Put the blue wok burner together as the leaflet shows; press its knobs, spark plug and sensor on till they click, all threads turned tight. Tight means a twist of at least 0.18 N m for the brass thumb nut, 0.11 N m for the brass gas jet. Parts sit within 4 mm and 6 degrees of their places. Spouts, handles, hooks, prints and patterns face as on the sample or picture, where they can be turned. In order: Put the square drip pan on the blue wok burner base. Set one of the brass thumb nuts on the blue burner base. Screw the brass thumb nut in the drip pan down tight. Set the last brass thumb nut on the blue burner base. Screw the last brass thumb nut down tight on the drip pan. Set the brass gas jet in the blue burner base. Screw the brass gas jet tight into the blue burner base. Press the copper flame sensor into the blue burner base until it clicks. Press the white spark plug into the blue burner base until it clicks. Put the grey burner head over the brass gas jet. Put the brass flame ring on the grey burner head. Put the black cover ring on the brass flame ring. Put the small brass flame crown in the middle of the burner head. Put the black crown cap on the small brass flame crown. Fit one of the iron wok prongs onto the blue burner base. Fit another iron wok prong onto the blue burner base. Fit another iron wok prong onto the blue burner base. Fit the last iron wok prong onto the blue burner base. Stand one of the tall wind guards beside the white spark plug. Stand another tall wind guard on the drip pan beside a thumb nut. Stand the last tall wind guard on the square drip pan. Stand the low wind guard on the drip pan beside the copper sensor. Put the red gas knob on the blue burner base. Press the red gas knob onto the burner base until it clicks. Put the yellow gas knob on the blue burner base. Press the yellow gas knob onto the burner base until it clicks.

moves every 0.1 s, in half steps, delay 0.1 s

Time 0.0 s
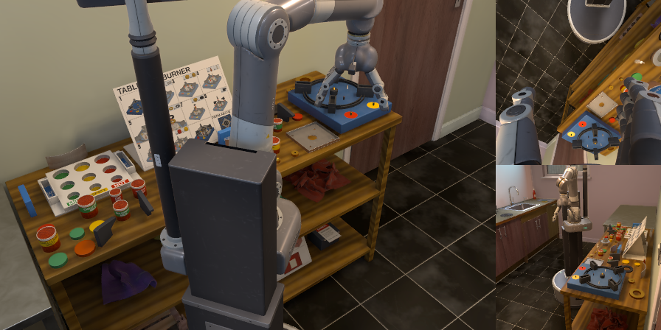C537 R573670549500600500406500534152t500408676i530590678m500590678r470590678e507587476

hold
Rr500503499
Rr500513494
Rr500520490
Rr500528482
Rr500522485
Rr500515489
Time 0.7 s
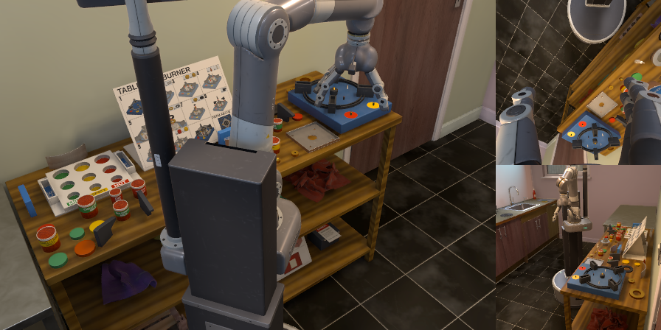C537 R573670549500600500406500534152t500408676i530590678m500590678r470613666e507587476

Rr500508494
hold
hold
R498504506500508500500
R494512513500522500500
R489522522500536500500
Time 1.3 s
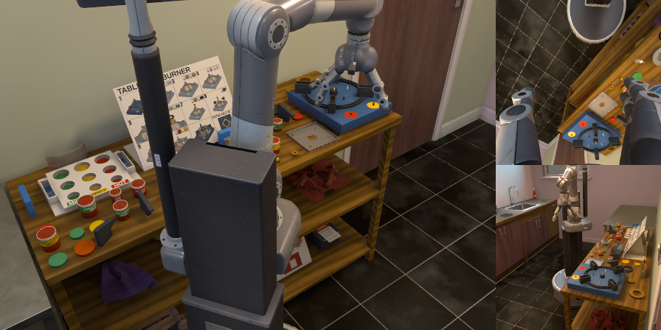C537 R573671549500600500407500536152t500407676i530590678m500590678r470624658e507587477

R487530529500550500500
R486534533500560500500
R484536537500564500500
R482536538500564500500
R482536538500564500500
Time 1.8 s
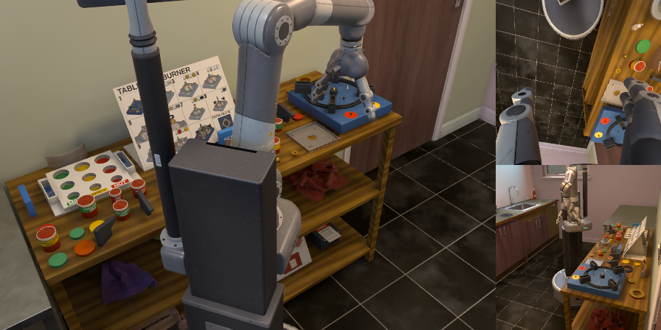C537 R569679557500600499435500576152t500407676i530590678m500590678r470623658e510588482

R482536538502566499500
R484536539502566499500
R483536536502564501500
R484536537500564500500
R484536537500566500500
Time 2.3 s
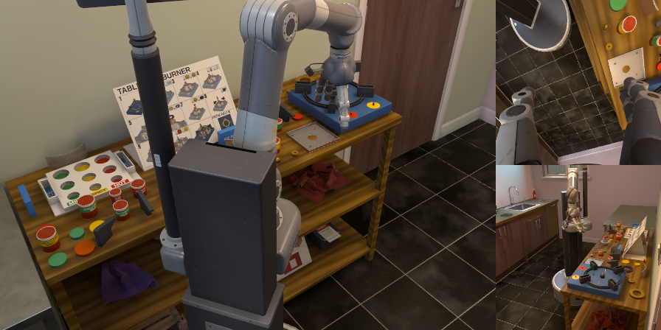C537 R565688567500600500485500599152t500407676i530590678m500590678r470623658e513590490

R482536538502566499500
R483538536502564499500
R483538536502564501500
R482536538500566500500
R482536538500566500500
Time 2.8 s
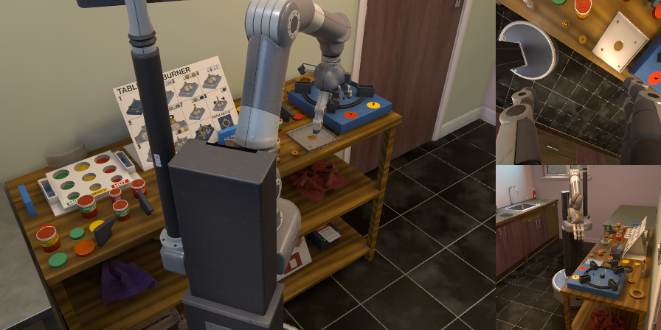C537 R560699579500600500552500585152t500407676i530590678m500590678r470623658e515592500

R482536538502564501500
R483536536502564501500
R484538537501566498500
R484538539501566498500
R484536539502564499500
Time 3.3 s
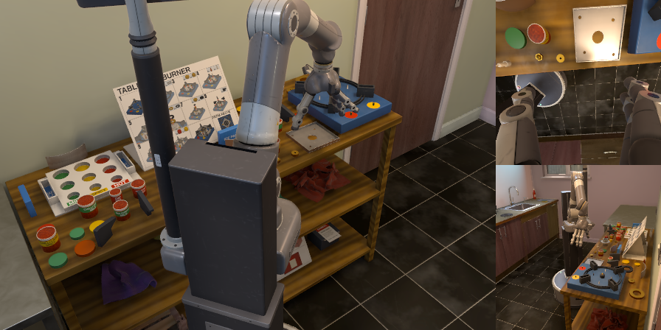C537 R555710589500600499593501538152t500407676i530590678m500590678r470623658e515597511

R482536538502564501500
R483536536502566501500
R482538538500566500500
R482536538500564500500
R484536537501564498500
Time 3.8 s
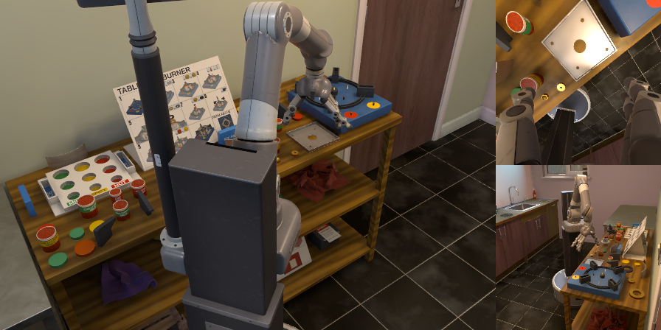C537 R551720600500600499597500476152t500407676i530590678m500590678r470623658e512603523

R484538537502564499500
R482540538502566501500
R483540536500564500500
R484540537501562498500
R487538529502548499500
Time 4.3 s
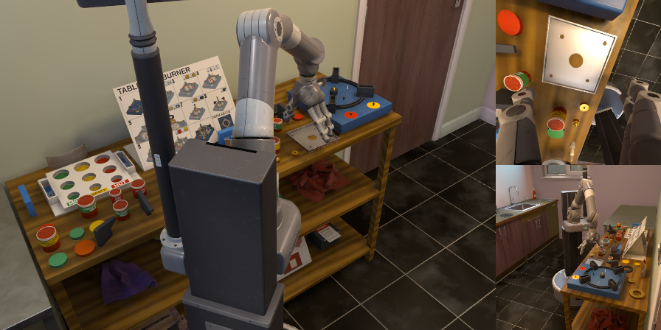C537 R547731610500600499565500424152t500407676i530590678m500590678r470623658e507612535

R491534516502530501500
R498524508500514500500
hold
R500500500502500501500
hold
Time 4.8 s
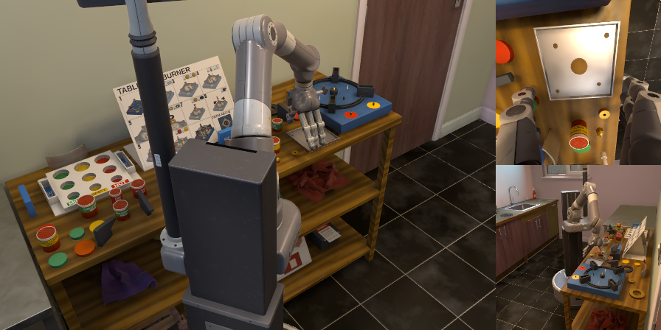C537 R545738615500600499543499410152t500407676i530590678m500590678r470623658e504618541

R501500498
R501510498
R503524497501500498500
R506532495
R503532497
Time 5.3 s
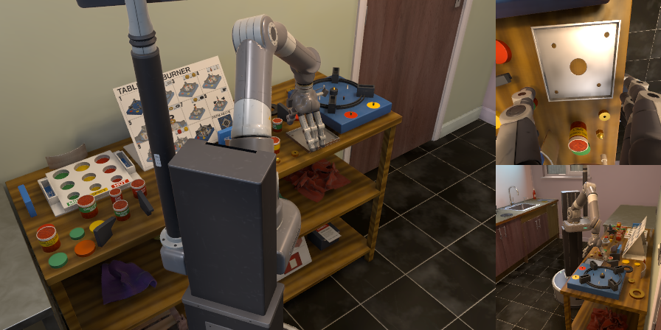C537 R545741615500600500543500410152t500407676i530590678m500590678r470623658e505618542

R501522498
hold
R500500500
hold
Rt500501500i500499500m500499500
Rt500509500i500491500m500491500
R500500500t500512500i500488500m500488500
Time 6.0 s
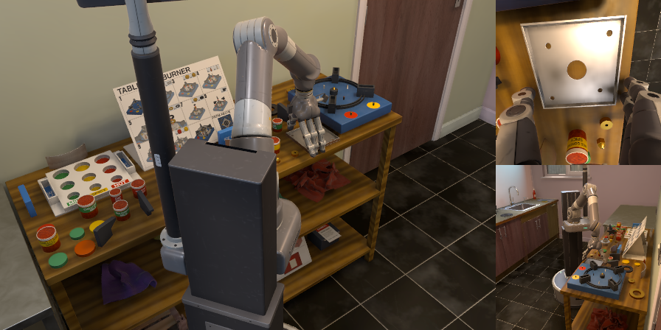C537 R545745614500600500543500409152t500408676i530590678m500590678r470623658e505620543

Rt500511500i500489500m500489500
Rt500503500i500502500m500502500
Rt500507503i500496502m500494503r500499501
Rt500518506i500487504m500484505r500495504
Rt500525506i500480504m500478505r500491507
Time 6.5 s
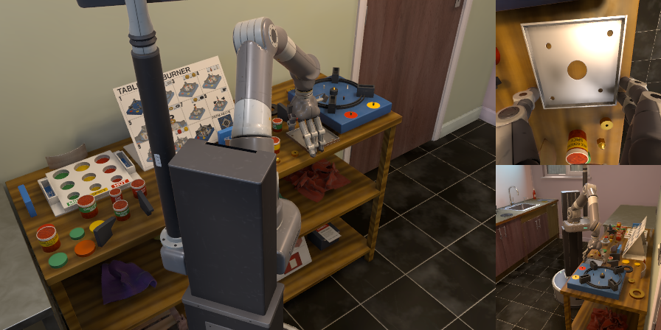C537 R545746614500600500543500410143t500417676i530581679m500583678r470623658e505620543

Rr500491507
Rt500527503i500481502m500478503r500492506
Rr500492505
Rt500526503r500492505
Rm500477503r500492505
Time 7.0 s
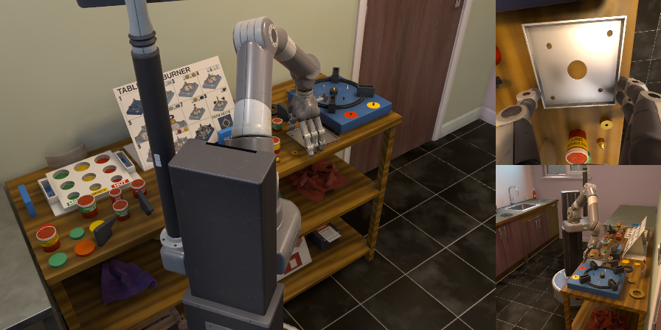C537 R545745614500600501543500410139t500419678i530578680m500581679r470611668e505620543

Rr500492505
Rr500492505
hold
hold
hold
